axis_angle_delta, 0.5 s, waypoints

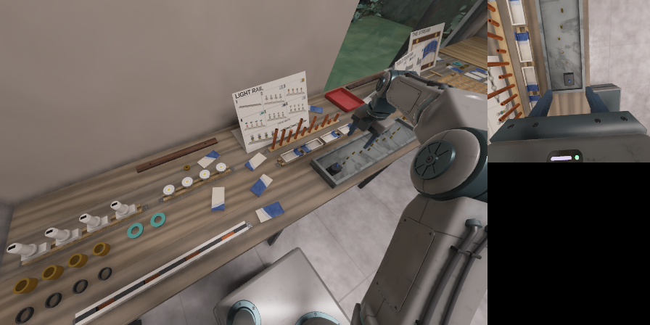R 565 394 232, 10 -1 -99, -1 -100 1, 65. Base. Head 60 54. Camera -42 213 717, 29 51 -81, 87 -50 0

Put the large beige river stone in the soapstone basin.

position: 0.1 0.0 -0.1; rotation: -0.11 0.99 -0.08 0.1
base: 6.0 0.0 0.0
